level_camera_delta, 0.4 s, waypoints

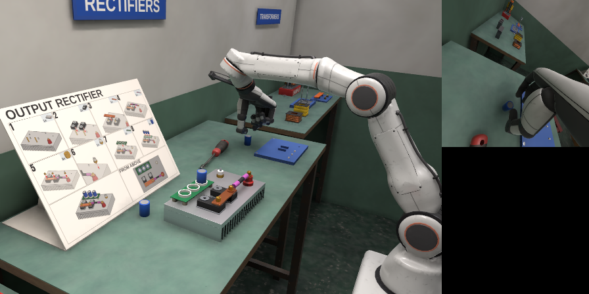R 132 427 1275, 0 100 0, 67 0 74, 21, tips 23 37 155, 24 96 156, 9 62 105, -14 57 94, -30 55 85. Base. Camera 476, 2 36 93, 100 -6 0

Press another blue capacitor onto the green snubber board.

R500504500500500500499t500500500i500499500m500500499r500500500l500500499 B499500500
